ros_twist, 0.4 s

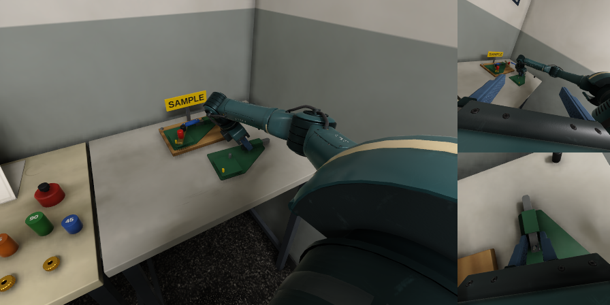R 500 -549 882, -21 -49 -85, -94 35 2, 25. L 396 58 1182, 13 -99 -7, -96 -15 24, 110. Base. Camera 91 -59 1366, 55 -54 -64, -70 -72 0

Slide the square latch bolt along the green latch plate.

right_twist: {linear: {x: 0.003, y: 0.006, z: 0.052}, angular: {x: 0.00, y: 0.00, z: 0.00}}
right_gripper: {position: 0.025}
left_twist: {linear: {x: 0.000, y: 0.000, z: 0.000}, angular: {x: 0.00, y: 0.00, z: 0.00}}
left_gripper: {position: 0.110}
cmd_vel: {linear: {x: 0.000, y: 0.000}, angular: {z: 0.000}}
